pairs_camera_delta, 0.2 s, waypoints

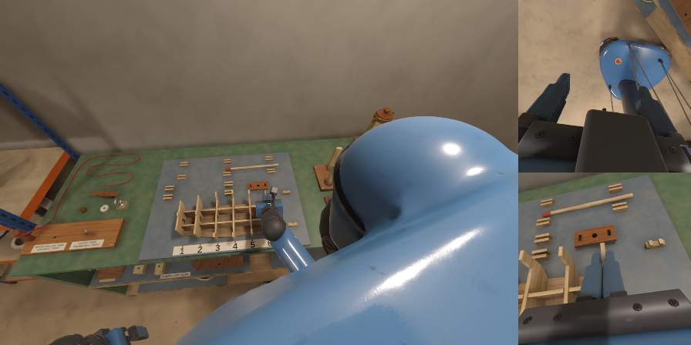R 29 103 818, -7 -31 95, 100 -7 5, 6. L -369 485 547, 0 60 80, 79 -49 37, 94. Base. Head -38 53. Camera 1713, 0 -60 -80

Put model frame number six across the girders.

R: position x=+0 y=+4 z=+4 rotation rx=+0.0 ry=+0.0 rz=+0.0 grip=-6 | L: position x=+0 y=+0 z=+0 | base forward=+0 left=+0 turn_left=+0.0
